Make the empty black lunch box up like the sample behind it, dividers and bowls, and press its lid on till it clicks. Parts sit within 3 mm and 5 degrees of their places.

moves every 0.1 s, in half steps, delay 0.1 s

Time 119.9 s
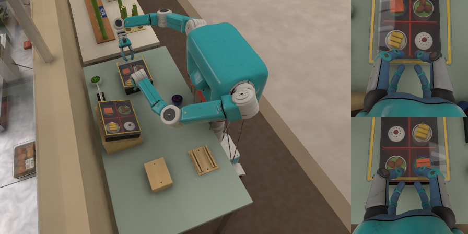C554 R417755549523577441415545526033t500477623i523500623m500524624r477500623e476715596 L437756497478578559546455577033t500523623i523500623m500477624r477500623e492718406

R500500500
hold
L501494511m500505498r507500498
hold
R505502491496500499500 L503498511
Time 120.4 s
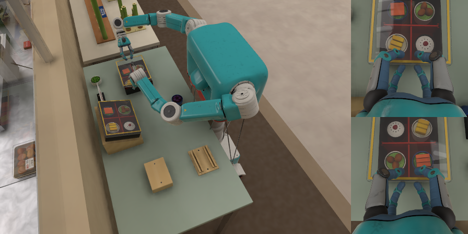C554 R416755551523578441415545526033t500477623i523500623m500523623r477500623e475715595 L436756499478578559546455577032t500523623i523500623m500477623r477500624e492718410

R505510491496498499500r505500498 L505504510502500501500m500504498
R505516491497498497500 L505508510500498500500
R505518491497498497500 L504512509
R504518493 L504514507m500504499
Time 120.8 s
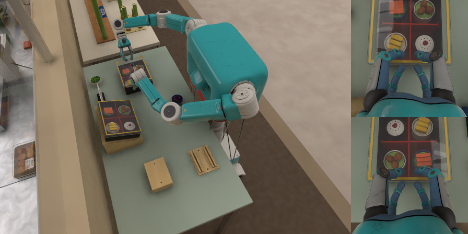C554 R416758551524577441415546526032t500477623i523500623m500523623r477500623e475716594 L437758499478578558545455577032t500523623i523500623m500477623r477500623e492718410

R504516493496498499500r505500499 L504514507r506500498e499500502
R504514493 L502512509e499496504
R504514493m500496500 L500510508e498494506
R506510493 L502508507r506500498e496496505
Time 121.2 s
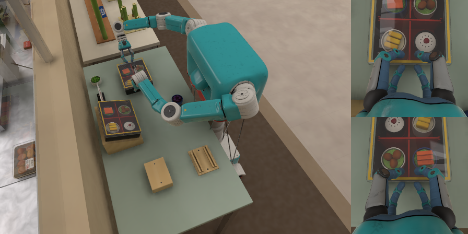C554 R416761551525576440415547525032t500477623i523500623m500523623r477500623e474718593 L437762499478578558545455577033t500523623i523500623m500477623r477500623e492719410

Lm500504499e499500504
L500498506
Lr504500499
Rr503500500
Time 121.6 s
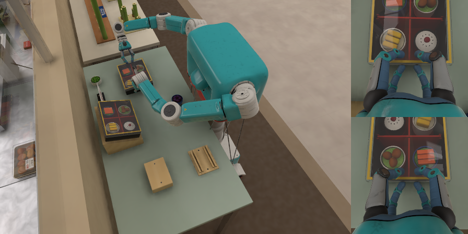C554 R416763551525576440415547525032t500477623i523500623m500523623r478500623e474719593 L437763499478578558545455577033t500523623i523500623m500477623r478500622e492718410

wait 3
Rm500497499r502500500 Lr504500500
Lm500503500
hold
R504494493r503500500 L500492506
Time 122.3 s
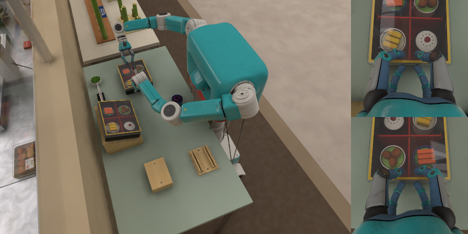C554 R416763551525576440415547525032t500477623i523500623m500523623r477500623e475719593 L437763500478578558545455577033t500523623i523500623m500477623r476500623e492718410

R504486493 L500484506
R504480493498500501500 L501478504
R504478493 L501474504499500502500
R504478495 L499474504m500503499
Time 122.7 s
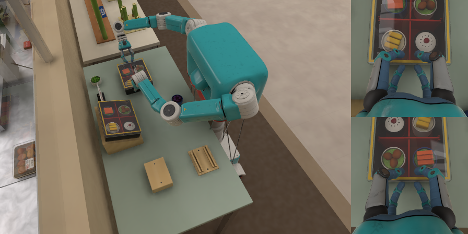C554 R416760551524576440415547525032t500477623i523500623m500523623r476500624e475718594 L437760499478579558545456578033t500523623i523500623m500477623r477500624e491716409

R504480495496500501500 L498478506
R504486495 L500484506
R504492495
Rr504500499 Lr505500498
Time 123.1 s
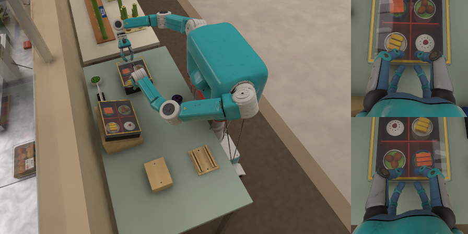C554 R416758551523576439415546525032t500477623i523500623m500523623r477500624e475717594 L437758499478579557545456578032t500523623i523500623m500477623r477500624e491715409

hold
Lm500502499
Rr503500498
R504500493500498500500 L501502504
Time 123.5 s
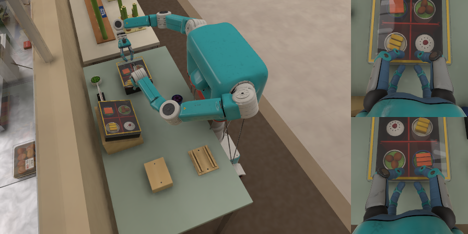C554 R416758551524575439415546525032t500477623i523500623m500523623r477500624e475717594 L437757499478579557545456578032t500523623i523500623m500477623r477500623e491715409

R504506493502498499500 L501510504504500499500
R504512493 L501516504
R504514493501500498500 L501514504r504500499
R504514495r503500500 L503512505
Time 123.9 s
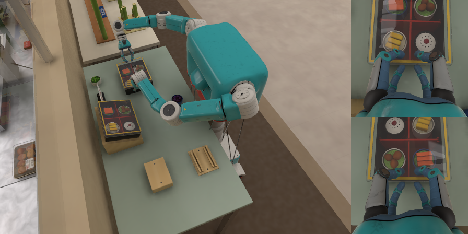C554 R416761551524577440415547525033t500477623i523500623m500523623r477500622e475718594 L437761499478578559545455577033t500523623i523500623m500477623r477500623e491717409

R504512495 L501512504
R504508495 L501508504m500502500
L501502504502500501500
hold
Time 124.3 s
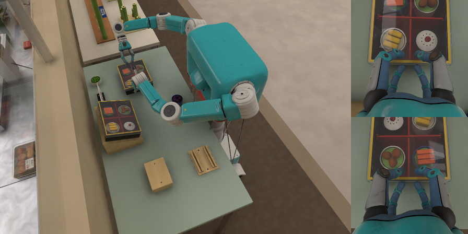C554 R416763551524577441415547526032t500477623i523500623m500523623r477500623e475719593 L437763499478578559545454577033t500523623i523500623m500477623r477500623e492718410

R504498495
hold
R504500495 L501500504r504500500
R504504495 L501504504
R504508495 L501508504r503500500
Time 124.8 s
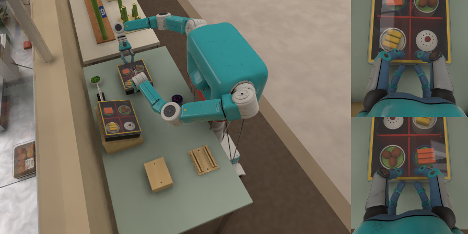C554 R416763551524577440415547526032t500477623i523500623m500523623r477500623e475719593 L437764499478578559545454577032t500523623i523500623m500477623r477500623e492718410

R503512497 L501512502
R503514497m500498500 L501516502
R502518499r502500500 L499518502
R502520499m500499500 L498518501m500501500
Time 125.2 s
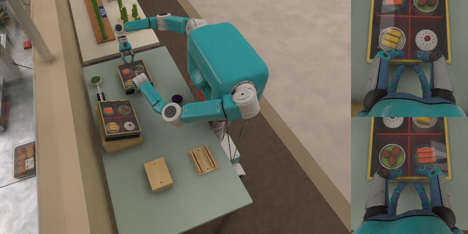C554 R416764551524576440415546525031t500477623i524500623m500522623r478500623e474719593 L437765499477577560545454576032t500523623i525500623m500478623r479500623e492719409

Lm500499500r499500500
R501516496r500500501 Li497500501
Ri497500501 L496516501r498500501
Rt500498501i498500501m500501501r498500501 Lt500501500i498500501m500498500r497500501
R501510498t500489501i508500501m500511501r488500501 L499510498t500510500i507500501m500489500r487500501
R499502504t500482500i519500500m500523500r476500500 L500502494t500518500i518500501m500477500r475500500
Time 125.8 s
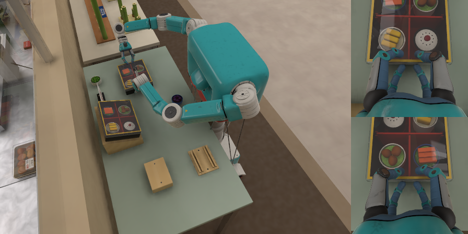C554 R416764551524576439415546524032t500477623i525500623m500522623r479500623e475720593 L437765499477576560546454576033t500523623i525500623m500477623r479500622e492720409

R495492509i522500500m500524499r474500499 L502492486t500516500i521500501m500482500r477500500
R494478515i518500499m500512499r487500499 L504478480i518500500m500490500r488500500
R497460518i505500500m500503500r498500500 L510458480i505500499r498500500
R497446518i498500500m500498500 L511444482i499500499
